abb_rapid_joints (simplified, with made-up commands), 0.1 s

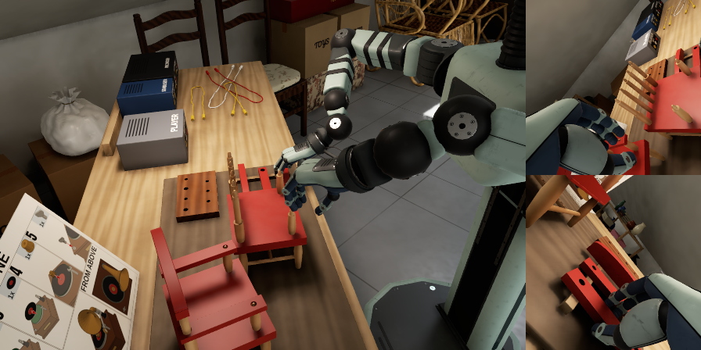R joints 89 64 62 132 20 63 -59, 468 -217 31, 30 0 -95, 95 -4 30, 21, tips 14 27 105, 19 61 107, 1 59 108, -9 34 56. L joints 137 58 63 107 44 -18 -71, 520 187 285, 15 -14 -98, -70 68 -21, 20, tips 13 -23 105, 18 -56 106, 4 -56 105, -10 -56 102. Torso joints 709. Base. Camera 663 665 714, -11 -80 -59, -98 18 -6
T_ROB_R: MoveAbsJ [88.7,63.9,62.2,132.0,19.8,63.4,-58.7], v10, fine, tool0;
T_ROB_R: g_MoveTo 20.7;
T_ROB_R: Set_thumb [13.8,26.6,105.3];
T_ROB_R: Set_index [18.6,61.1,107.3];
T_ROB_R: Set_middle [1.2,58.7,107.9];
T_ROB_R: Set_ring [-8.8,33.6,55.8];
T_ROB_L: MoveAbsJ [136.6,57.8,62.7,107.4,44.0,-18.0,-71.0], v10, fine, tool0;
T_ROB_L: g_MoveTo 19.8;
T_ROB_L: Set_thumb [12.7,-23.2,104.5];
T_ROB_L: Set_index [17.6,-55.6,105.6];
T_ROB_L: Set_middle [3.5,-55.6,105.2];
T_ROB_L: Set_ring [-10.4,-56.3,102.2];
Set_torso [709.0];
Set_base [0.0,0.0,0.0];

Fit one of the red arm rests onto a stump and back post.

T_ROB_R: MoveAbsJ [92.3,62.9,66.7,134.0,37.2,61.8,-44.3], v200, fine, tool0;
T_ROB_R: g_MoveTo 5.7;
T_ROB_R: Set_thumb [13.6,35.3,103.2];
T_ROB_R: Set_index [18.6,57.4,106.9];
T_ROB_R: Set_middle [1.7,53.4,106.6];
T_ROB_R: Set_ring [-8.8,33.6,55.9];
T_ROB_L: MoveAbsJ [136.6,57.8,62.7,107.5,44.0,-18.0,-71.1], v10, fine, tool0;
T_ROB_L: g_MoveTo 20.3;
T_ROB_L: Set_index [17.6,-55.8,105.6];
T_ROB_L: Set_middle [3.5,-56.4,105.4];
T_ROB_L: Set_ring [-10.5,-56.5,102.2];
Set_base [0.0,0.1,0.0];
